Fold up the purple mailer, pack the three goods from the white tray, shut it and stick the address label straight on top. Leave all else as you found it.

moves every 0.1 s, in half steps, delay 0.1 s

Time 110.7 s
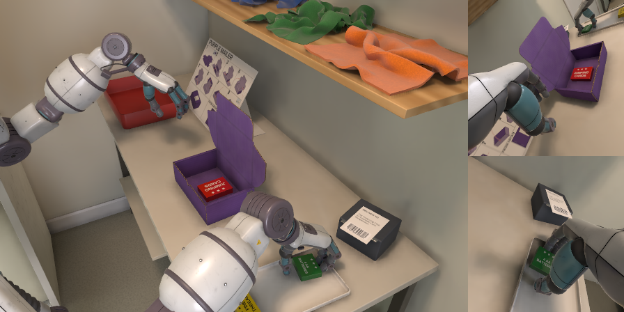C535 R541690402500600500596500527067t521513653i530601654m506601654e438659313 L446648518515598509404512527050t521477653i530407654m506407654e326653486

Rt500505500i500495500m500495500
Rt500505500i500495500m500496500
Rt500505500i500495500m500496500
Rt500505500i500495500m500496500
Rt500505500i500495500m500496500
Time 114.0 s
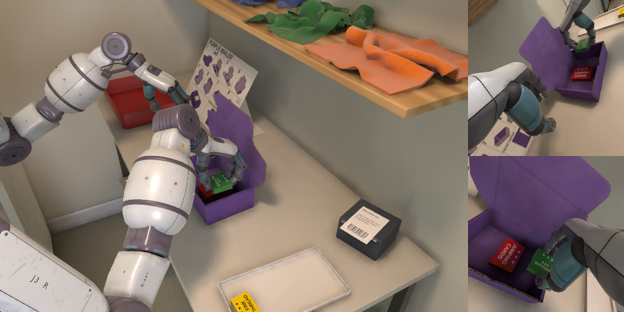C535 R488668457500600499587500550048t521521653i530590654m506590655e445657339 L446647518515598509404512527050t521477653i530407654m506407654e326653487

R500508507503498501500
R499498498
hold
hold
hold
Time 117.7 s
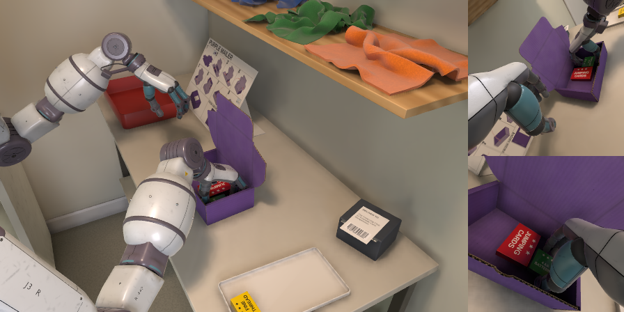C535 R487690460500600500586501551062t522517653i530599655m506601654e440659335 L446648518515598509404512527050t521477653i530407654m506407654e326654486

R496392493m500499500e525486513
R492386479m500498500e529484508
R496402457500496500500e530484483
R506428435498488501500
R522456419497476499500
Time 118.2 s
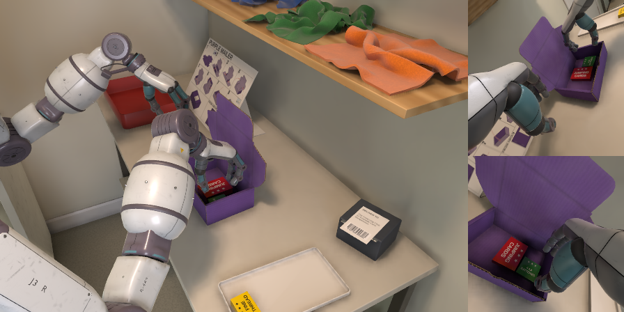C535 R486666454500600501585499552061t522517653i530599655m506599654e445657336 L446648518515598509404512527050t521477653i530407654m506407654e326653486

R537480420498462501500
R547494420498456501500
R551496424499454503500
R552496422501452502500
R554496421501450502500
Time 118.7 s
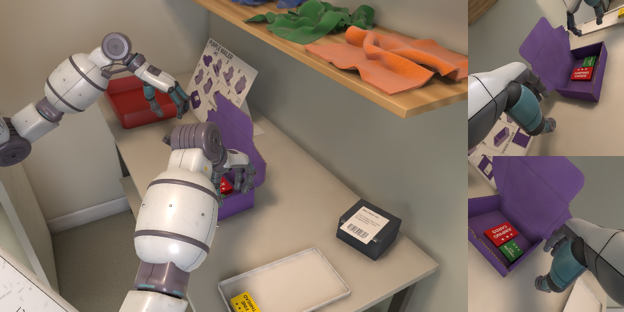C535 R496662435500600499563500577061t522517653i530599655m506599654e455649313 L446648518515598509404512527050t521477653i530407654m506407654e326653486

R551500416501448502500
R543506411501446502500
R531516404501446502500
R516524399501444502500
R505532397501444502500
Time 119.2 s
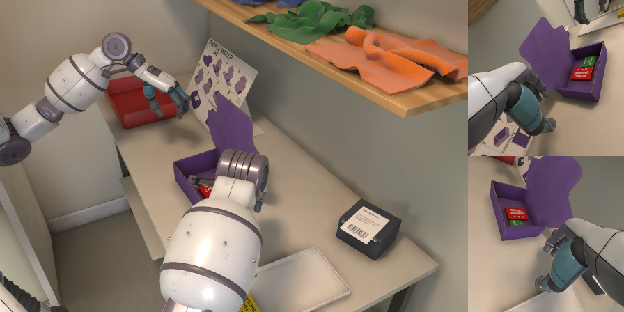C535 R506664413501600500523500597061t522517653i530599655m506599654e463634287 L446648518515598509404512527050t521477653i530407654m506407654e326653486

R499536398499444503500
R499538398499446503500
R499536401499446503500
R498538397499444503500
R497538395498442501500
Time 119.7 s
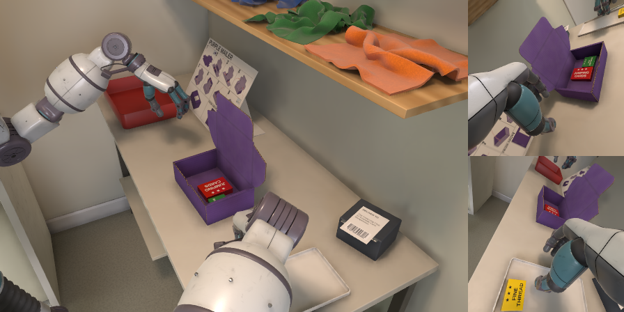C535 R505672388501600500475500597061t522517653i530599655m506599654e462620267 L446648518515598509404512527050t521477653i530407654m506407654e326653486

R498530416498454501500
R500516455499476503500
R500506486499492503500
hold
hold
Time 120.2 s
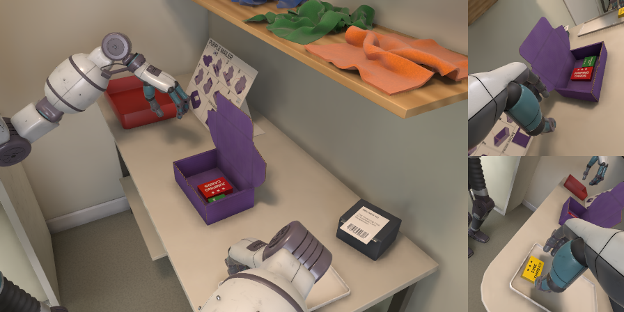C535 R505677375500600501451499587061t522517653i530599655m506599654e461615261 L446648518515598509404512527050t521477653i530407654m506407654e326653486

hold
hold
R499502498
hold
hold
hold
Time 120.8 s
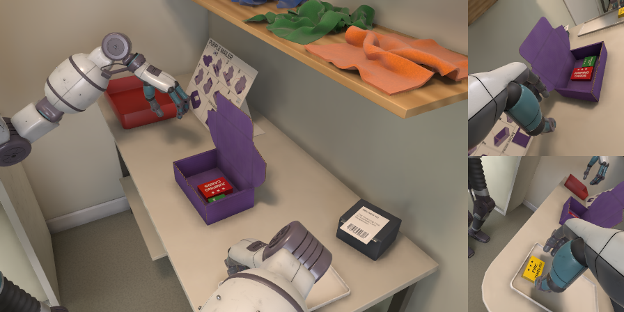C535 R505677374500600500451500587061t522517653i530599655m506599654e461615261 L446648518515598509404512527050t521477653i530407654m506407654e326653486

R492534503t500496500i500504500m500504500
R484564505t500493500i500507500m500507500
R484566505t500492500i500508500m500508500
R497538502499500498500
R503524501
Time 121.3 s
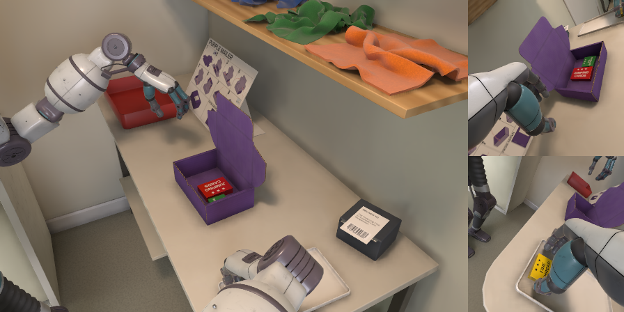C535 R503687375500600500451500587075t521510653i530606655m506606654e459619262 L446648518515598509404512527050t521477653i530407654m506407654e326654486

R500524500
R500516500
hold
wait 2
Rt500504500i500496500m500497500
Rt500505500i500495500m500495500
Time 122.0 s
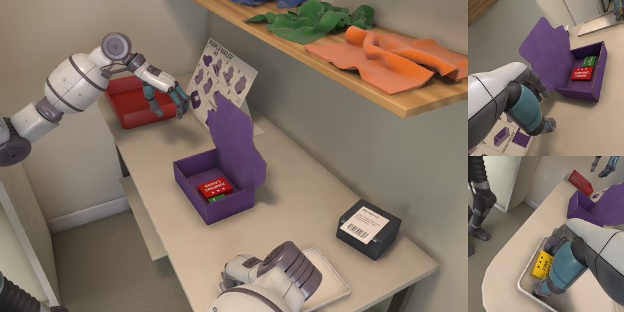C535 R503690375500600500451500587078t521509653i530607655m506607654e458620263 L446648518515598509404512527050t521477653i530407654m506407654e326653486

Ri500495500
Rt500504500i500495500m500495500
Rt500504500i500495500m500495500
Rt500504500i500495500m500495500
Rt500504500i500495500m500495500
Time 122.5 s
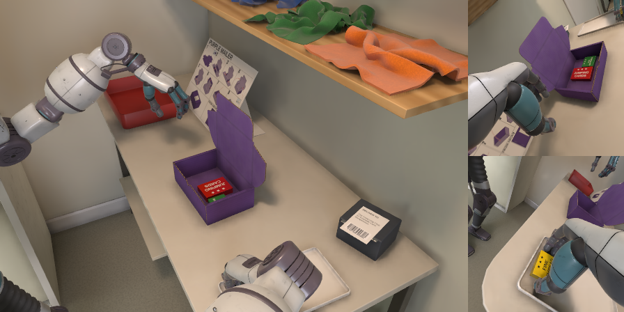C535 R503690375500600500451500587067t521513653i530601655m506601654e458620263 L446648518515598509404512527050t521477653i530407654m506407654e326653486

Rt500504500i500495500m500495500
Rt500504500i500495500m500495500
Rt500505500i500495500m500495500
Rt500500499i500495500m500501500
Ri500495500m500501500
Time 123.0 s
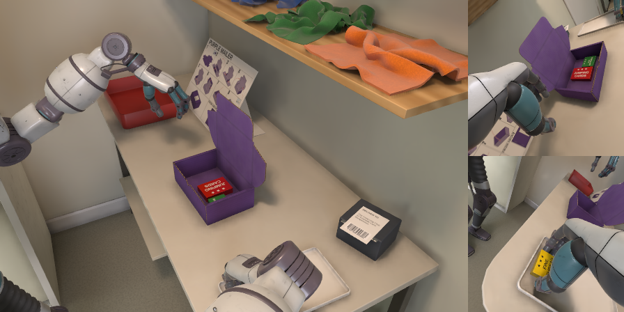C535 R503690375500600500451500587058t521516653i530596655m506594654e458620263 L446648518515598509404512527050t521477653i530407654m506407654e326653486

Ri500495500
Rt500506501i500498500m500498500
Rt501513500i500494499m500496499
Rt501519498i500490498m500494498
R499480498t501519498i500489498m500494499
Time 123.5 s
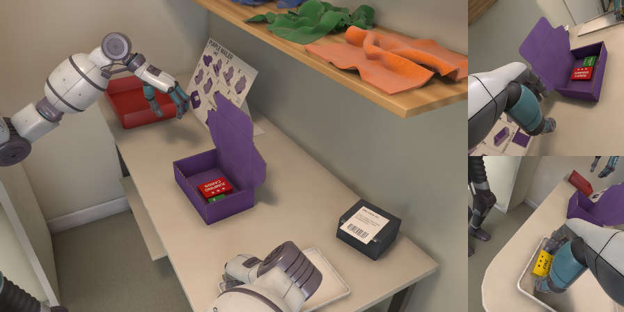C535 R503690375500600500451500587056t521517653i530593655m506594654e458620263 L446648518515598509404512527050t521477653i530407654m506407654e326653486

R498436501t501519497i499488498m500493499
R501400516500506500500
R503398541500516500500
R500422571500526500500
R502446596501536502500
